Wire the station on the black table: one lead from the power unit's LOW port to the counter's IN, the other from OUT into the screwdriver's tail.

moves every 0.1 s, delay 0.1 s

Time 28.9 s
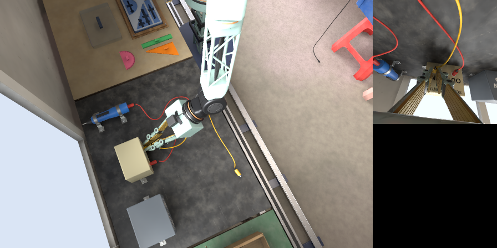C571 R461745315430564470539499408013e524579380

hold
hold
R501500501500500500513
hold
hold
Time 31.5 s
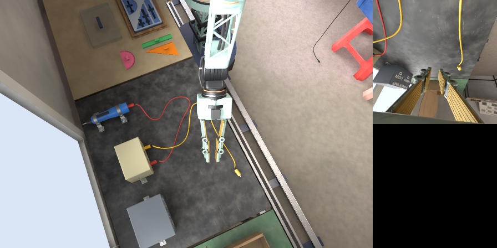C571 R528741301508563423599502512026e522571383

R536507489500471497500
R531506490500474497500
R523504493500480498500
R515503496500487498500
R506502498500493498500
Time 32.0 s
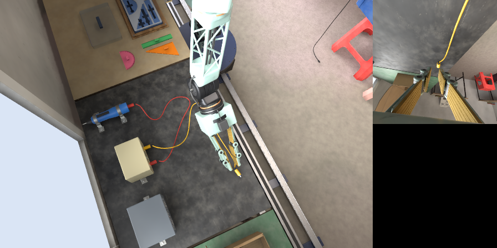C571 R544744296537563432587501549026e517576382

hold
hold
hold
R503505495
R506510491
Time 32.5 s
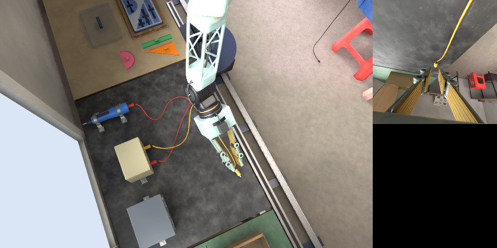C571 R546744295542563434584500554026e515578381

R507515491
R505515493
R503514495
R502511497
R501506499
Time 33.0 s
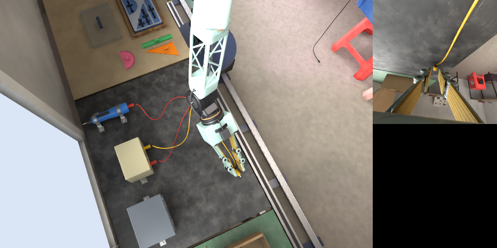C571 R549751291542563435584500554026e517585379

R500502500
hold
hold
hold
R500500500500500500474
hold
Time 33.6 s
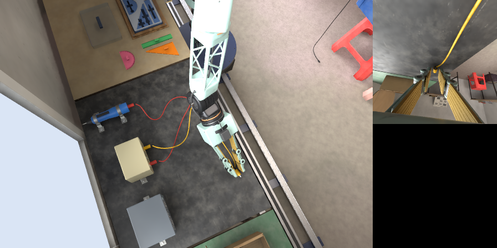C571 R549753291542563434584500554026e517586378

hold
hold
hold
hold
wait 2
R499490500
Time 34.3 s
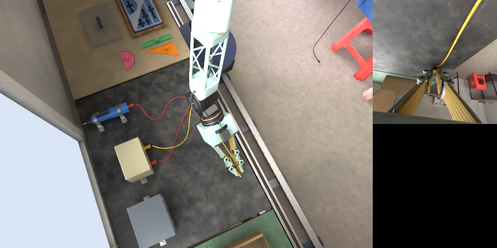C571 R549753291542563434584500554013e517586378

R497479499500503500500
R491474495501510500500
R484477490501518500500
R479486487500523501500
R476493487500526502500
